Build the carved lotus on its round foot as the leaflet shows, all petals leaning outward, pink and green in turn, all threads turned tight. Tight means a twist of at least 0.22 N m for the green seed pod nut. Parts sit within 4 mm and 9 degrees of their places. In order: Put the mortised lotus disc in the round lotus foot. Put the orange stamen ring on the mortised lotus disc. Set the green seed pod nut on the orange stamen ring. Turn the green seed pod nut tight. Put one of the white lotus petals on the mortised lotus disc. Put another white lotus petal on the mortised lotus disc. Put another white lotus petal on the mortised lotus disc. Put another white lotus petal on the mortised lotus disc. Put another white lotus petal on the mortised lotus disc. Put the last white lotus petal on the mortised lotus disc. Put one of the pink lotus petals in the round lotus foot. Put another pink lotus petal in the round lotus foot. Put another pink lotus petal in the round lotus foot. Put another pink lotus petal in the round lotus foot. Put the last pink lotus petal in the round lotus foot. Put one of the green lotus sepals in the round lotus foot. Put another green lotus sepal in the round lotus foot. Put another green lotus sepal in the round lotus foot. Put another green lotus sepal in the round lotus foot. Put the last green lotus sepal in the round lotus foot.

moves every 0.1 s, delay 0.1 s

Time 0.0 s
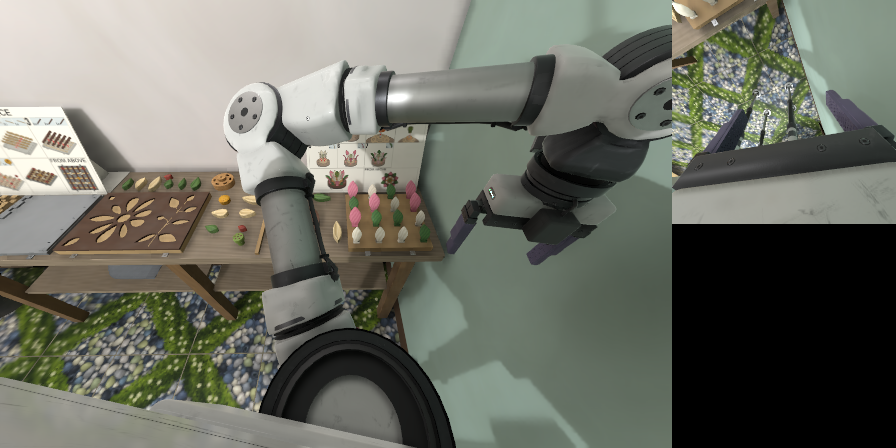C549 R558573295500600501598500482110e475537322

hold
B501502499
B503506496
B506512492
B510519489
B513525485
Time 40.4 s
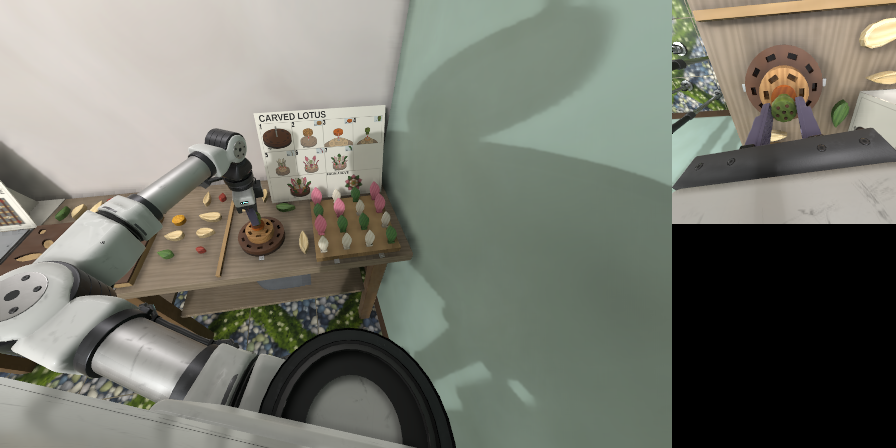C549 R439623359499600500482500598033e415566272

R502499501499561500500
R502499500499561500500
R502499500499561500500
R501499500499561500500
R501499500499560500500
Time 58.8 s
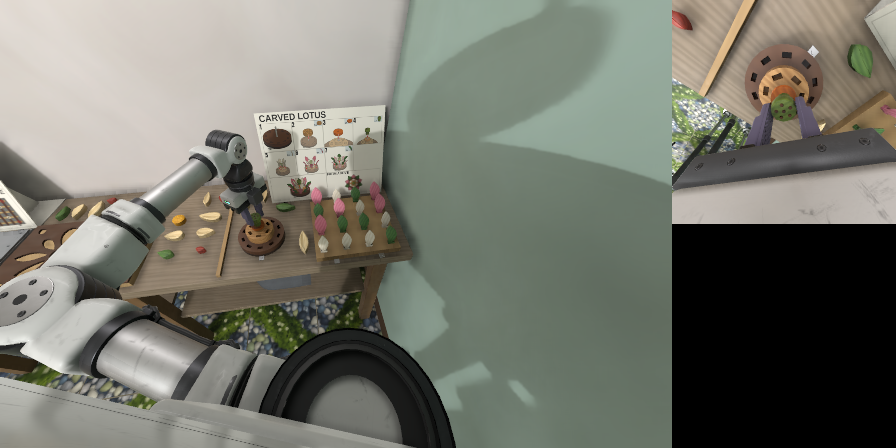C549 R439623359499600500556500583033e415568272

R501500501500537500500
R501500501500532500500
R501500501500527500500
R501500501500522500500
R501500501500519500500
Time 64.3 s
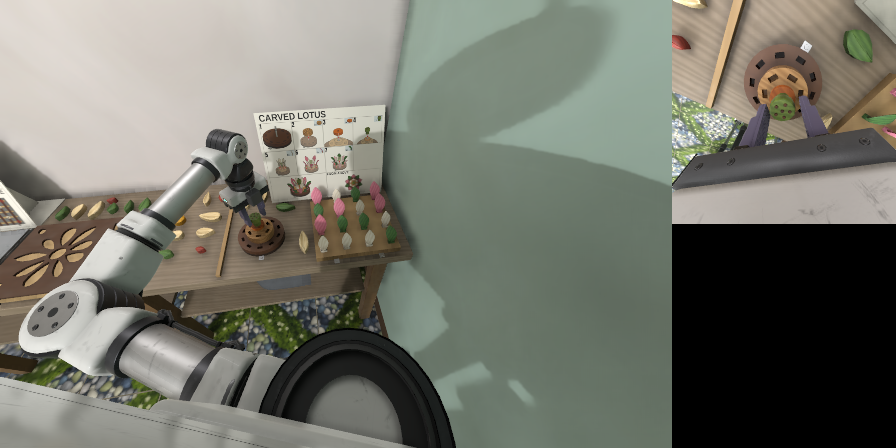C549 R439623359499600500551500586042e415578273

hold
hold
hold
hold
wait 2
R501500501501507500500
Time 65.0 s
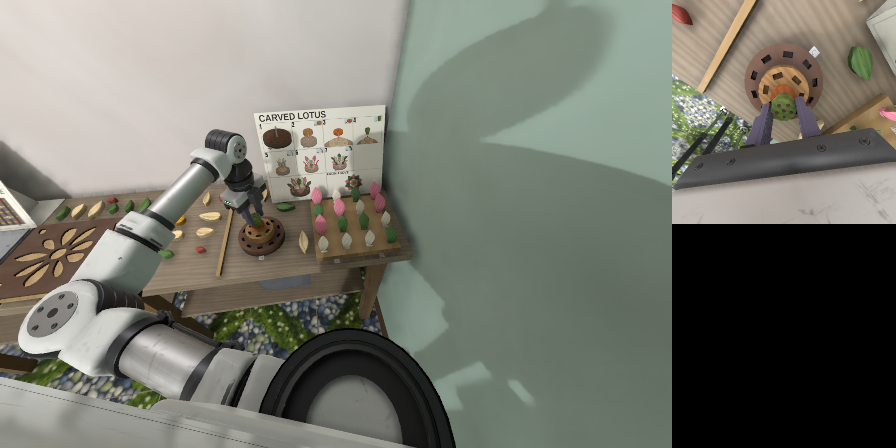C549 R439623359500600500544500590033e415578273

R501500501501515500500
R500500501500519500500
R500500502500519500500
R500500502500519500500
R501500501501518500500
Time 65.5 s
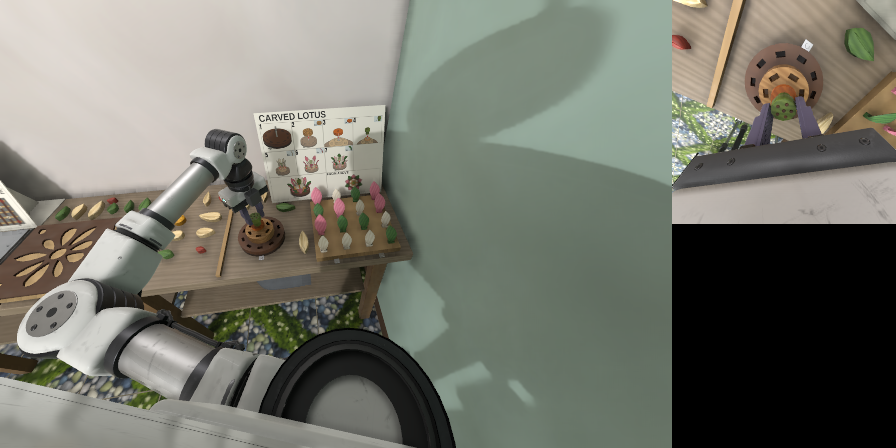C549 R439623359500600500567501574033e415578273

R501500501501512500500
R501501501501506500500
hold
hold
R501501501500507500500
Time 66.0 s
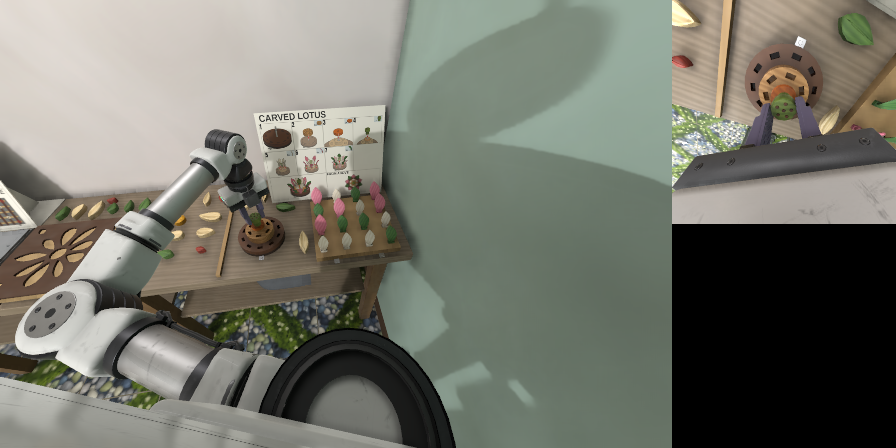C549 R439623359499600500574500567032e414578273

R501501501500512500500
R501501502500515500500
R501501502500515500500
hold
R501501501501505500500
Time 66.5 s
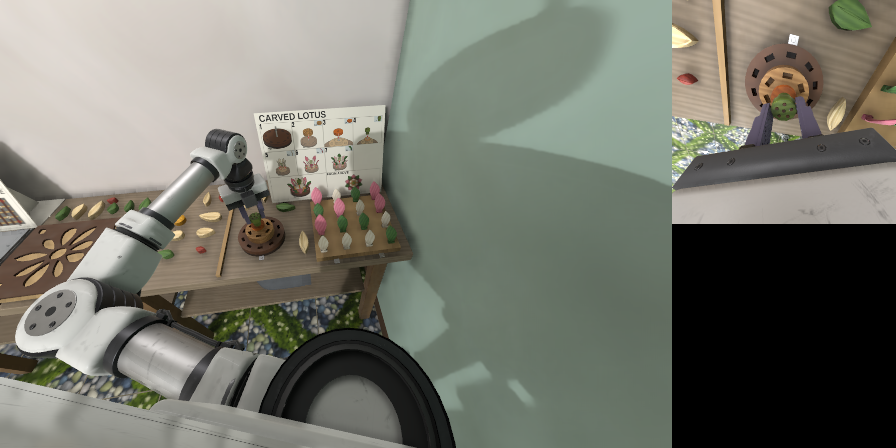C549 R439623359499600500585501552033e415577273

hold
hold
R501501501500508499500
R501501501500514499500
R501501501500517500500
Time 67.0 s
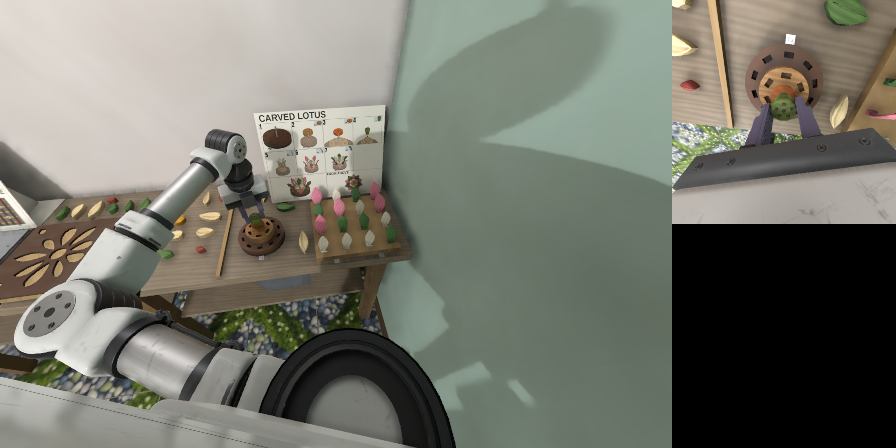C549 R439623359500600500589500546033e414577273

R501501501500517500500
R501501501500512500500
hold
hold
R501500501500506500500
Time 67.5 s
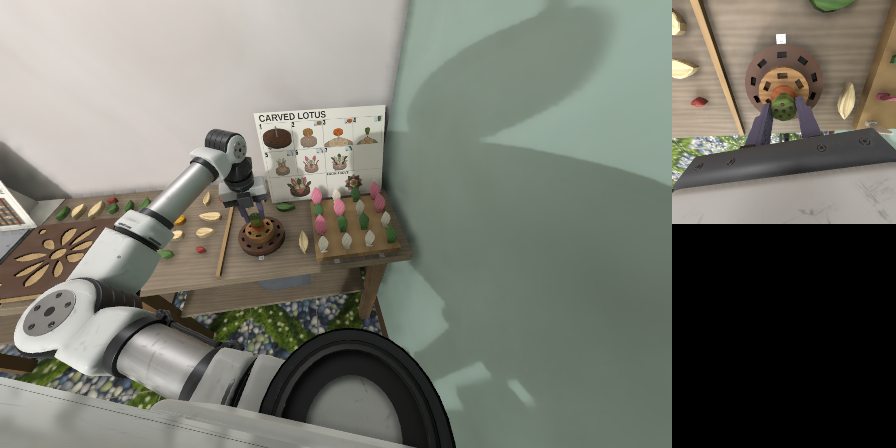C549 R439623359499600500596501530033e415577273

R501500501500510500500
R501500501500513500500
R502500501501512500500
R502500501501508500500
hold
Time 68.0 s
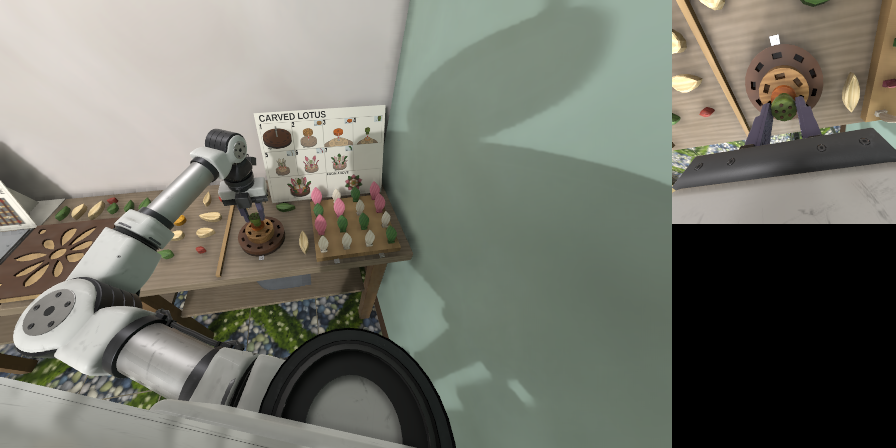C549 R439623359499600500599501514033e415577273

hold
R501501501500506500500
R501501501500511500500
R501501501500513500500
R502501501500513499500
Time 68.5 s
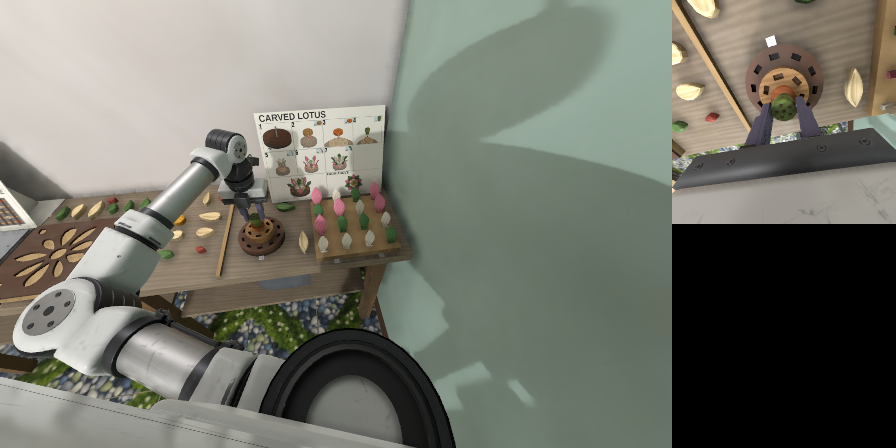C549 R439623359499600500600501506033e415577273

R502501500500513499500
R502501500500513500500
R501501501500509500500
hold
hold
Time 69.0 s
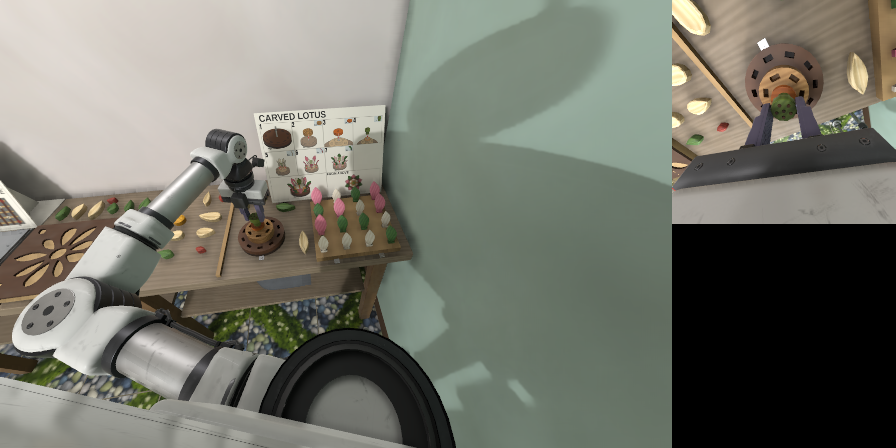C549 R439623359499600499599501488032e415577273

R502500501501506500500
R502500501501511500500
R501501500500512499500e499497500
R501501500500508499500
hold
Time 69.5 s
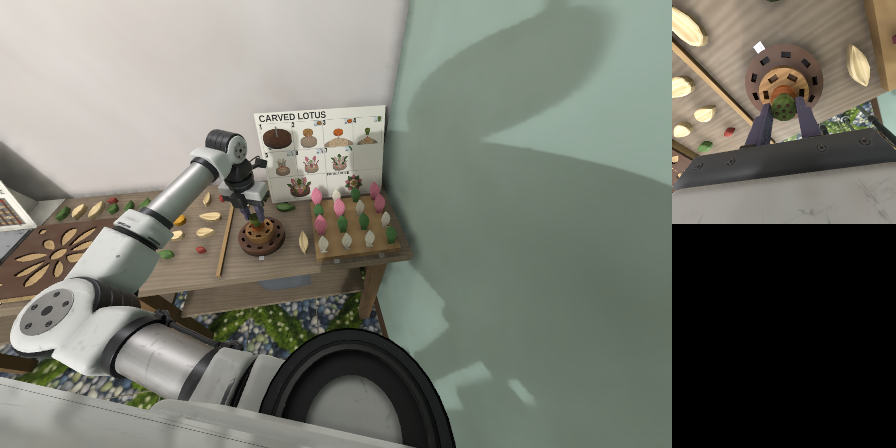C549 R439623359499600500597501477033e414577273

R501501500500502500500
hold
hold
R501501501500501500510
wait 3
R501501500
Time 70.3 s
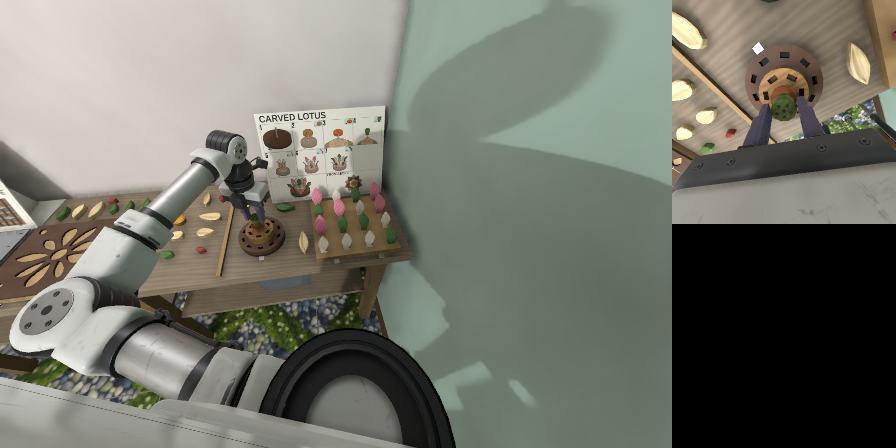C549 R439624359499600500597501476042e414576273

hold
R500500500500488500500
R500501500500466500500
R500501500500449500500
R500502500501442500500
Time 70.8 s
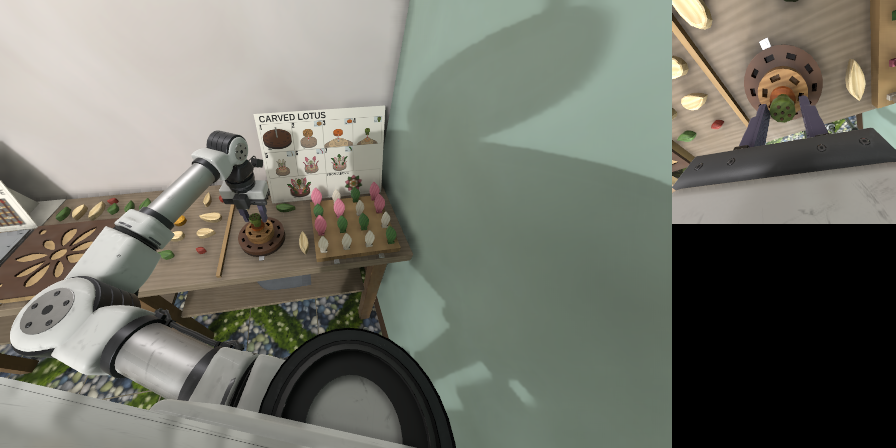C549 R439624359499600500599501516042e414576273

R500502500501441500500
R500502500500442499500
R500501500500455499460
R500501500500476500460
R500500500500493500460
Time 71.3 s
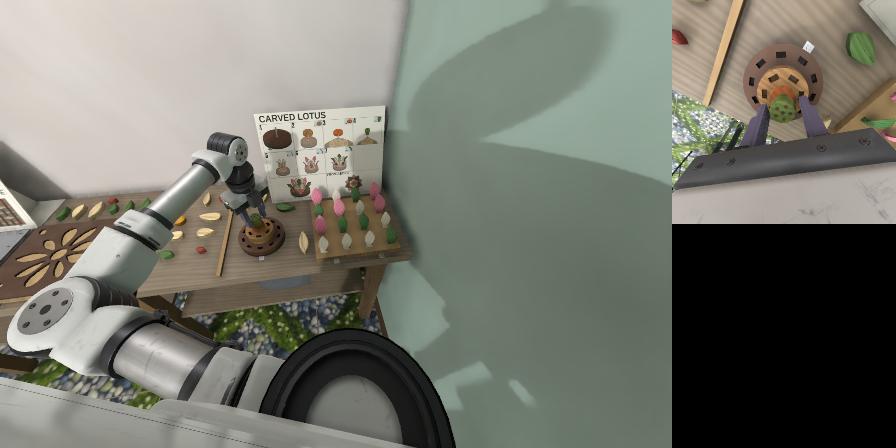C549 R440625359500600500555500583042e414576273

hold
R500500500
R500500501501500500467
hold
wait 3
R501500501500507500500
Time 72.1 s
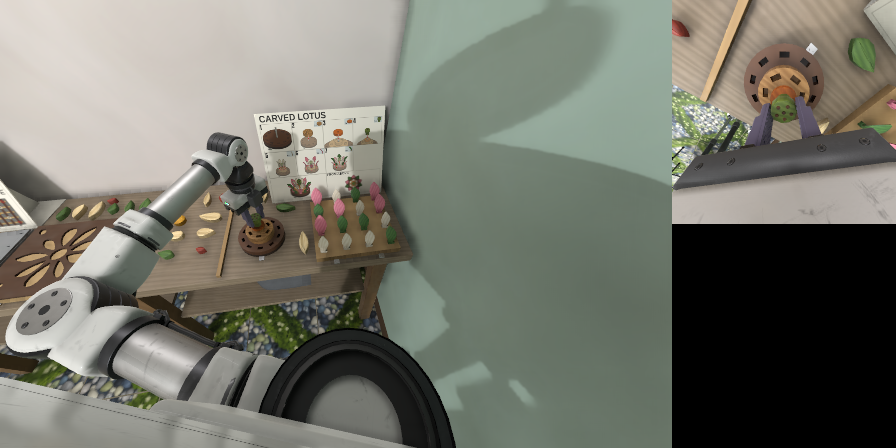C549 R439625359499600500553501585032e414576273

R501500501500514500500
R501500501500518500500
R500500501501518500500
R500500500500494500500
hold
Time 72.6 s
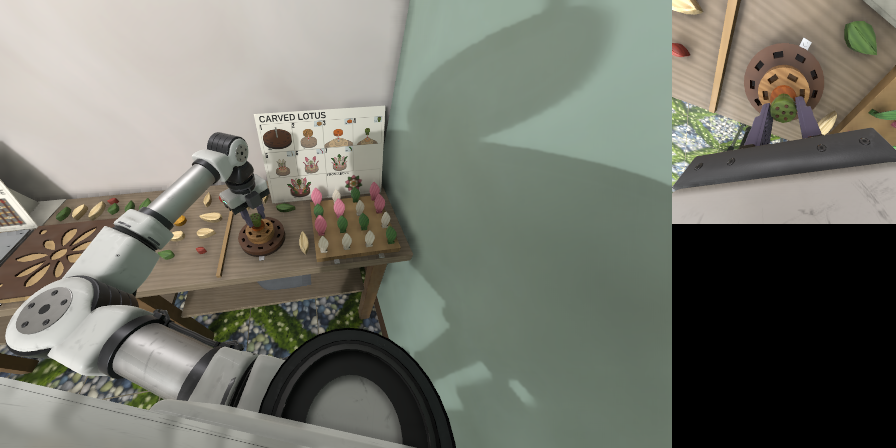C549 R439625359499600500569501572033e414576273

hold
hold
hold
R500500500500508500500
R500500500500516500500
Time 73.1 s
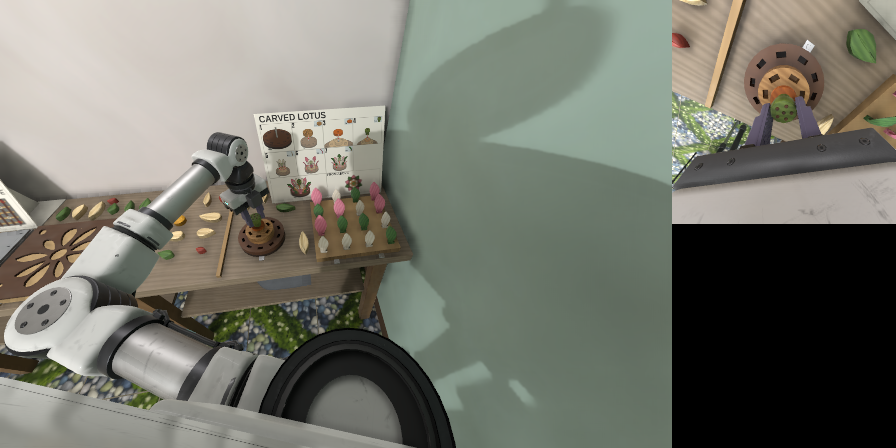C549 R439625359499600500562501579032e414575273

R500500500500520500500
R500500500500520500500
R500500500500520500500
R501500500500519500500
R500500500500512500500
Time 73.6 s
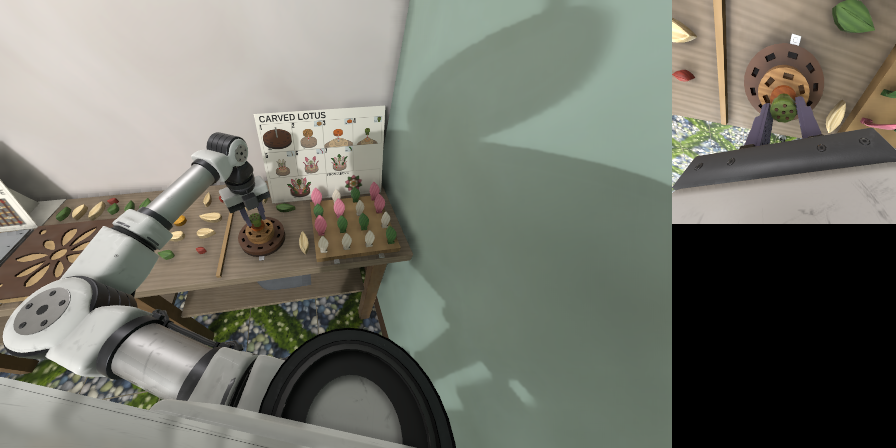C549 R439625359499600500586501551033e414575273

R500500501500505500500
hold
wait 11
R500500501500500500510
hold
hold
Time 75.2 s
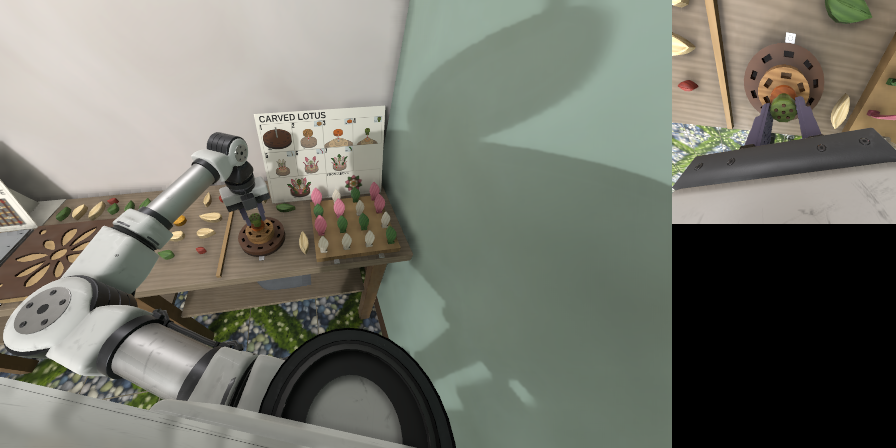C549 R439625359499600499588501548032e414575273

hold
hold
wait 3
R500500500500500499460
R500500500500500499460
R500500501501500500460
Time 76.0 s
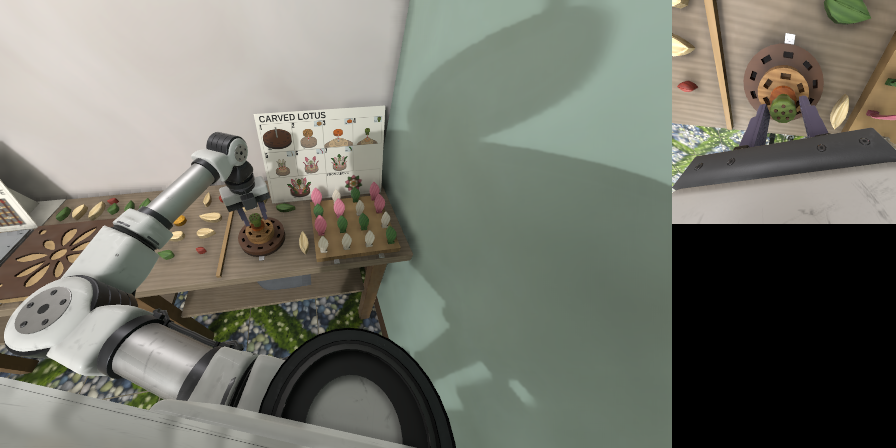C549 R439625359500600499588500548042e414575273

hold
R500500500500500500500
R501500500500500499490
R501500500500500499490
R501500500500500500490
R501500500500503500500
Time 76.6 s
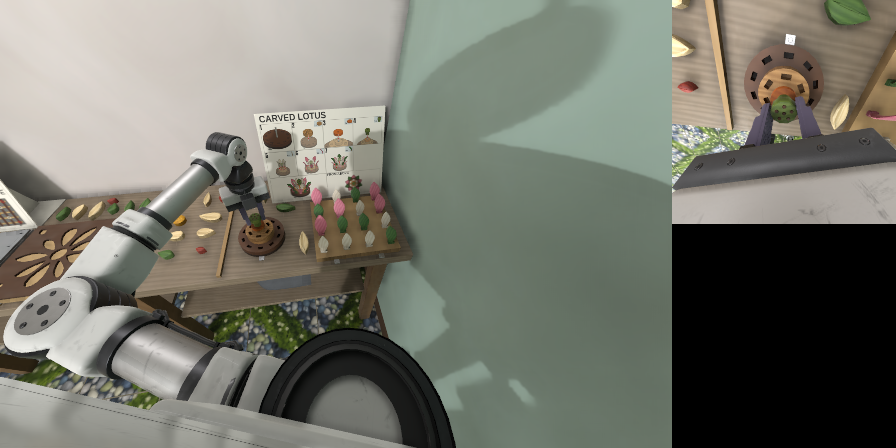C549 R439625359500600500588500548033e414575273

R501500500500509500500
R500500500500515500500
R500500500500518500500
R500501501500517500500
R501501500500515500500
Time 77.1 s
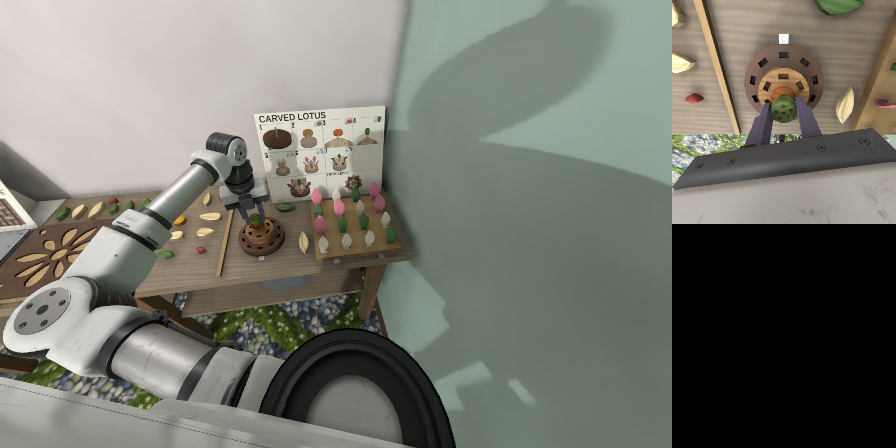C549 R439625359500600500596500530033e414575273

R501501500500512500500
R501501500500507500500
hold
hold
hold
